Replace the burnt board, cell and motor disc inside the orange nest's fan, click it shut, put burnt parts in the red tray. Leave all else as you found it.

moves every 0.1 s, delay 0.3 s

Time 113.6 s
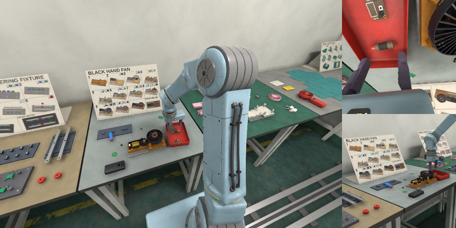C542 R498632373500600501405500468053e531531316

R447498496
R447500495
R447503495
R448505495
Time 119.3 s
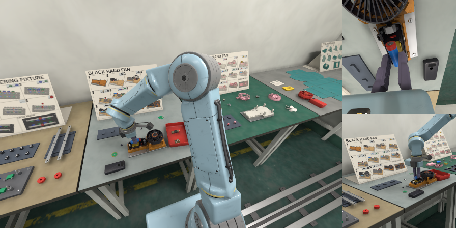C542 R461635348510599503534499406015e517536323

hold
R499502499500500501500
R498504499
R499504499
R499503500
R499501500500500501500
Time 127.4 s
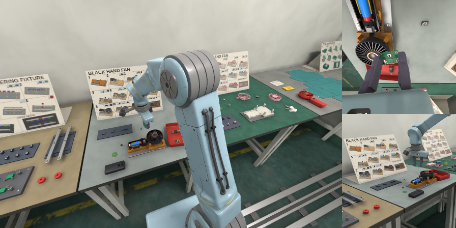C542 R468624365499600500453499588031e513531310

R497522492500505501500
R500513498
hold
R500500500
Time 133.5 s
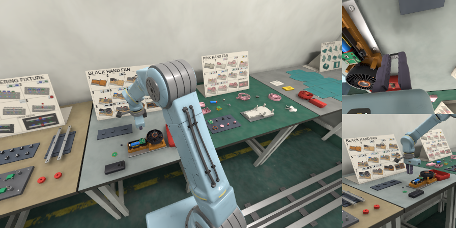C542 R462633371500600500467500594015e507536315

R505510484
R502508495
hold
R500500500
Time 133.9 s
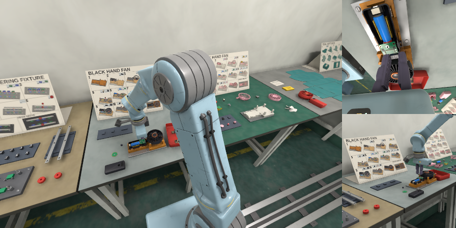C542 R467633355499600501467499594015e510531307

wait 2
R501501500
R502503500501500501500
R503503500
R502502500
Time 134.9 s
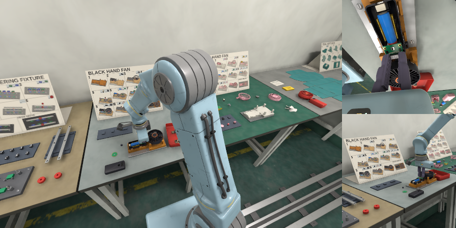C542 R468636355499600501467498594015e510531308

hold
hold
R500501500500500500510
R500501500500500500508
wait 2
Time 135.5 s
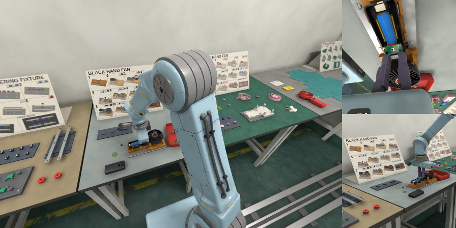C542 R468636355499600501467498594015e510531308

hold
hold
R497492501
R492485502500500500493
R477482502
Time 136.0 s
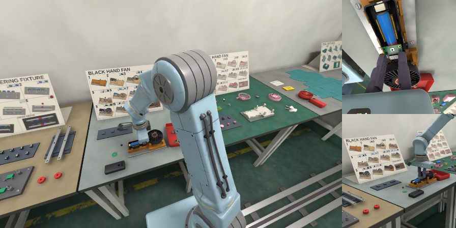C542 R468636355499600501467498594023e510531308

R462485501
R452495501500500499500
R450506501e471518515
R454521501499500500500
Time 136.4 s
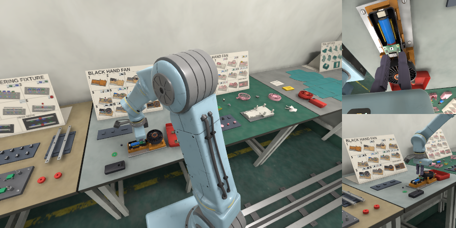C542 R461630355499600501467498594016e507532307

R465531500499500500500
R479531500
R491524500
R498513500
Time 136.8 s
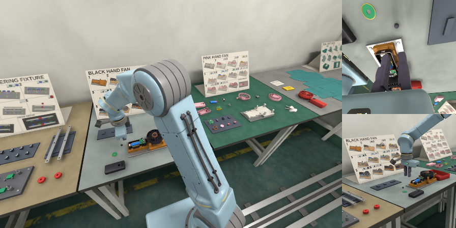C542 R441635355500600500467500594016e494541314

hold
hold
hold
hold
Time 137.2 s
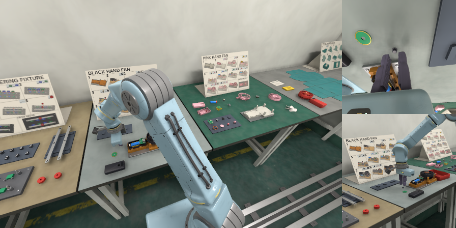C542 R437644355500600500467500594016e490544316

R501504499
R502508499
R501509499
R500507499
R500504499
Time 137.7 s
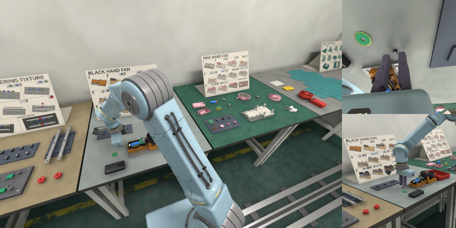C542 R438645355500600500467500594016e490544316

R501501499
hold
R500500499
R500500499500500500490
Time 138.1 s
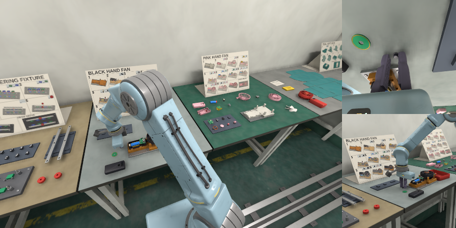C542 R438647354500600500467500594016e489545316

hold
hold
hold
hold
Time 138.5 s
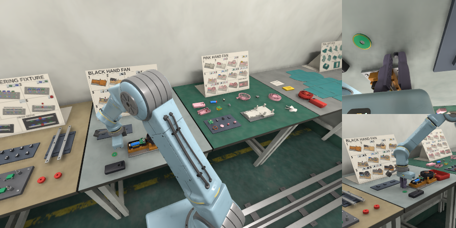C542 R438647354500600500467500594008e490545316

R500500500500500500497
hold
hold
R500491500
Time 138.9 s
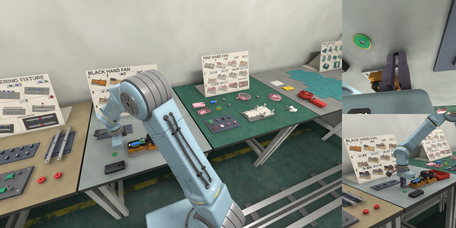C542 R438647354500600500467500594007e490545316

R502479500
R509468500
R518463499
R530467498
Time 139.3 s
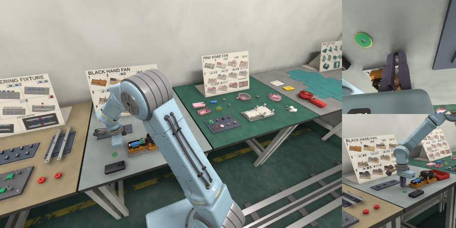C542 R438643354500600500467500594007e491543315

R540477497
R546492497
R544504497
R530512498
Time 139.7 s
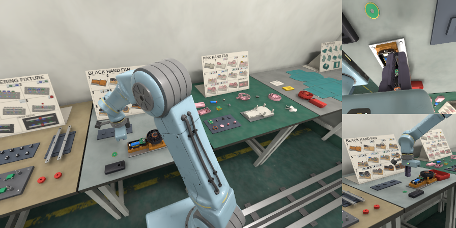C542 R450629353500600500467499594007e503534308

R515514499
R506510500
hold
hold
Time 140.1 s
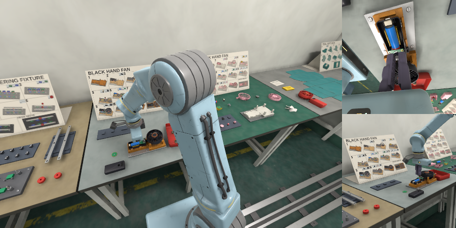C542 R464633353499600500467499594007e509531307

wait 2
R501502499500501500500
R502503499
R502503499500501500500
R502503500
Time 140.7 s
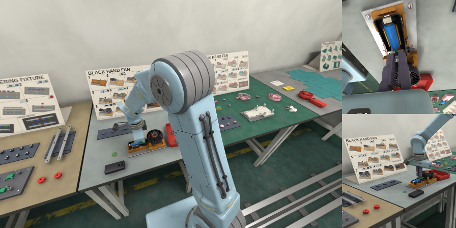C542 R464634353500600500467500594007e509531307

R501503500
hold
hold
hold
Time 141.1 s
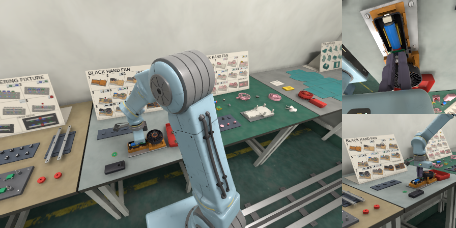C542 R465635353500600500468500595007e509532307

R499501500500500500509
hold
hold
hold
hold
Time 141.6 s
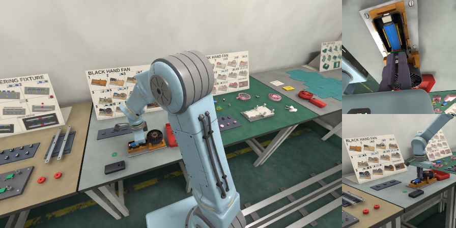C542 R465635353500600500468500595011e508532307

hold
R500494501
R502488503499500500519
R511482507
R521482512
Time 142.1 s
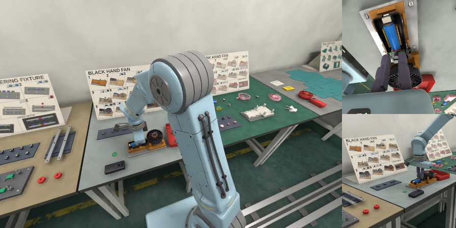C542 R465635353500600500468500595016e509531307

R530487516
R532494517500499500500
R527500514
R517503509
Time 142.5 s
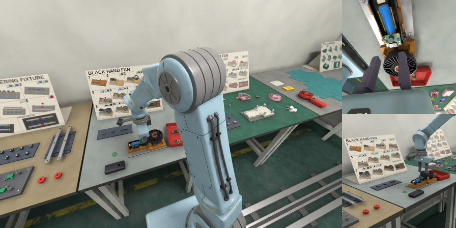C542 R473628358500600500468500595035e514529305

R508504504
hold
R500500500
hold
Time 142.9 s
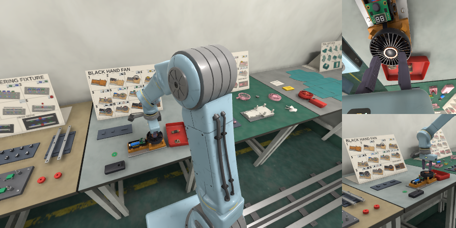C542 R481628362500600500467500595035e517529307

hold
R500507499
R500512499
R500510498
hold
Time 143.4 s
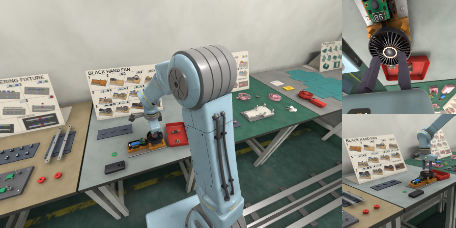C542 R481629362500600500467500595035e517529307

R500500498
R500500499
R500500500500500499483
hold
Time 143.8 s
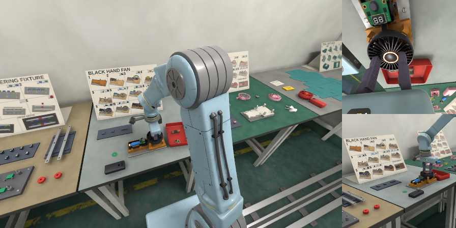C542 R481632361500600500468500595035e516530308

R500500500500500500500
hold
hold
hold
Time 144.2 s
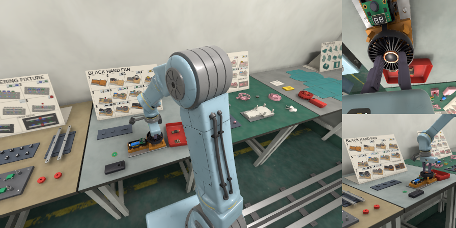C542 R481632361500600500468500595028e516530308

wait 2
R500497500
R500495500
R500495500
hold
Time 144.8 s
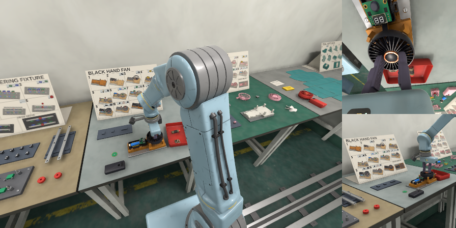C542 R481632361500600500468500595027e516529307

hold
hold
R500503500
R500506500
R500508500
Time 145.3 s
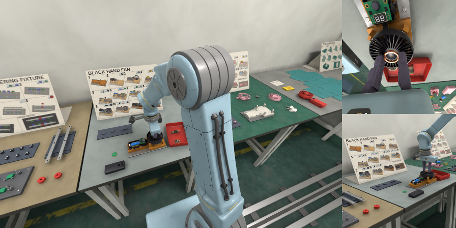C542 R481630361500600500468500595027e517529307

R500507500
R500507500
hold
hold
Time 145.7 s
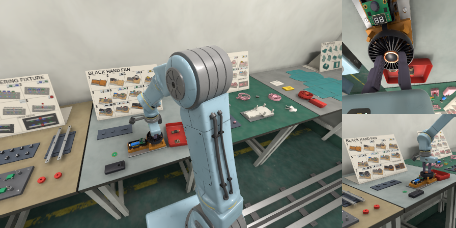C542 R481632361500600500468500595027e516530308

R500503500
R500499500
R500496500
R500493500
R500493500
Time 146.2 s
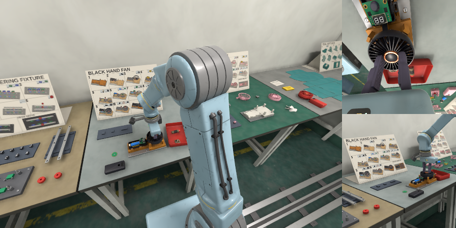C542 R481632361500600500468500595027e516530308

hold
hold
R500499500
hold
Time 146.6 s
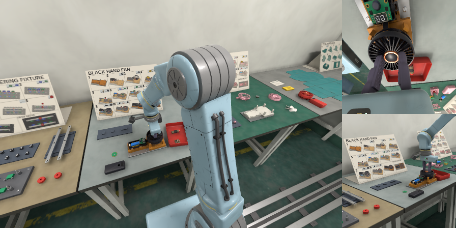C542 R481630361500600500468500595027e517529307

hold
R500493502
R500486507
R499485520
R498489535
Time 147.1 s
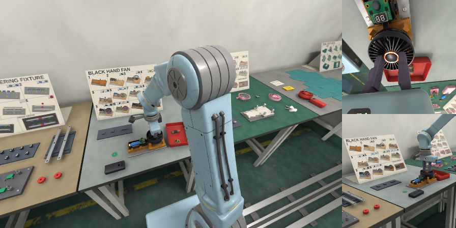C542 R481630361500600500468500595027e517529306

R497497544e495514530
R497504547
R497514546
R497522541
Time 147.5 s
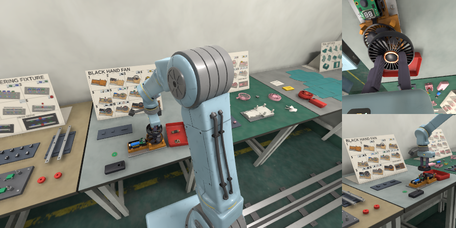C542 R480624372500600499468501595027e516532313

R498530533
R499535523
R499531512
R499522505
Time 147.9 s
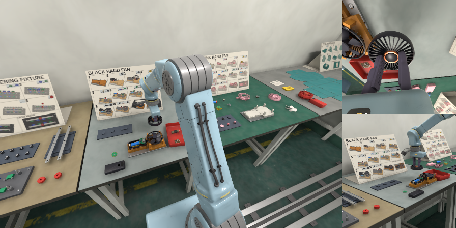C542 R479631390500600499468501595027e511542328

R500512500
R500506500
R500503499
hold
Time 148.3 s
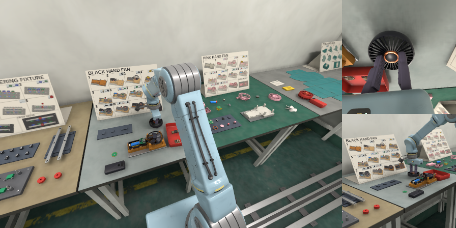C542 R479642395500600500468500595027e509547334

hold
R500501500500500500510
R500501500500500500508
hold
hold
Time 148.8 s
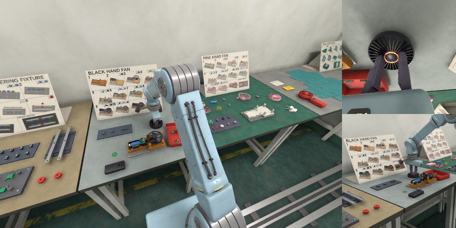C542 R479643395500600500468500595027e509547334

hold
hold
R499493499
R499484497500500500496
R500476484
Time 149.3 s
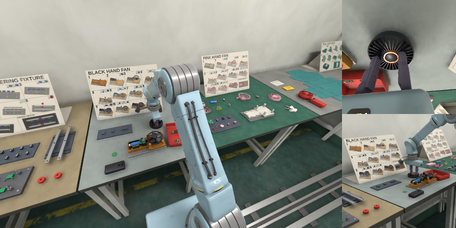C542 R479643395500600500468500595035e509547334

R502474470
R503478458
R504484453
R503490450
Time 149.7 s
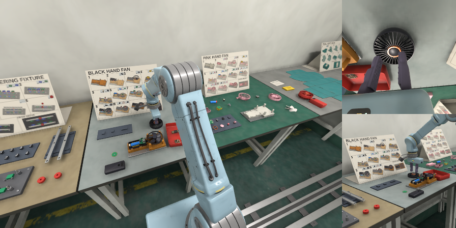C542 R479636390500600500467500595031e511541326

R503495453
R503501463
R502504476
R501504489
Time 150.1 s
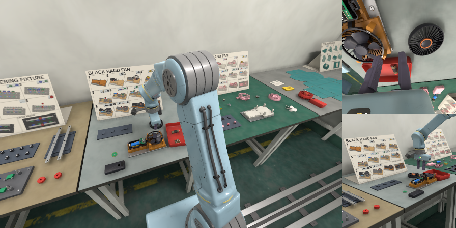C542 R480630370500600500468500595031e515531311

hold
hold
hold
hold
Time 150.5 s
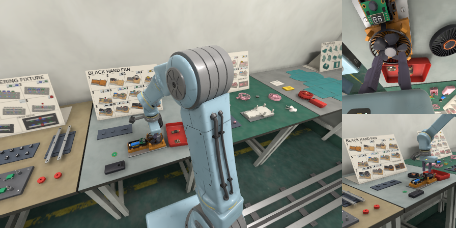C542 R481631361500600500468500595031e516529307

R500505499
R500509498
R500509499
R501507500
R501505499
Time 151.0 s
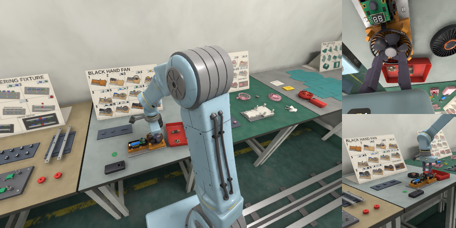C542 R481632361500600500468500595031e516530308

R501502498
hold
hold
R500500500500500500488
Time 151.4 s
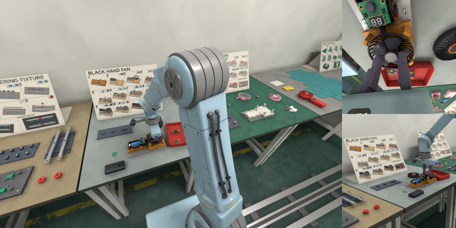C542 R481635361500600500468500595031e515530309

hold
hold
hold
hold
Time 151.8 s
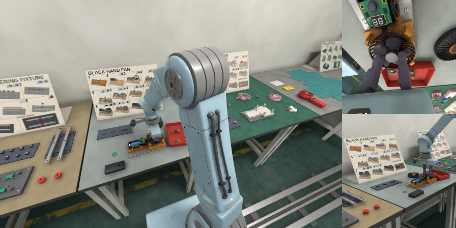C542 R482635361500600500468500595027e515530309

R500500500500500500493
R500500500500500500504
hold
hold
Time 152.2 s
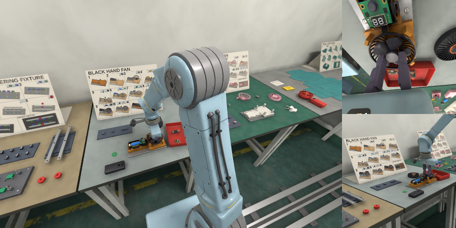C542 R482635361500600500468500595024e515530309

hold
hold
R500490500
R499480501
R495476505
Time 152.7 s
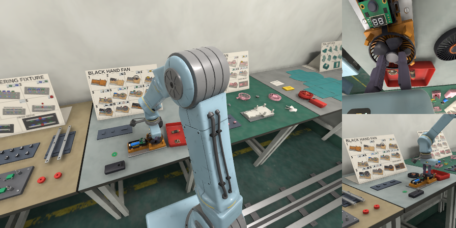C542 R482635361500600500468500595023e515530309

R488480511
R477486521
R467494530
R463505535e478521533
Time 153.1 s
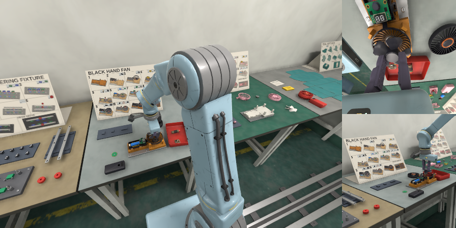C542 R479626363500600500468500595023e516529307

R465514534
R471526529
R477535521
R487532512
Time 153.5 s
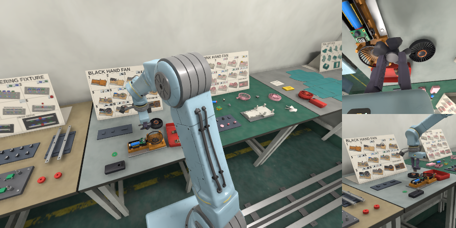C542 R464627376500600499468501595023e507537319

R495525505
R499515501
R500508500
hold
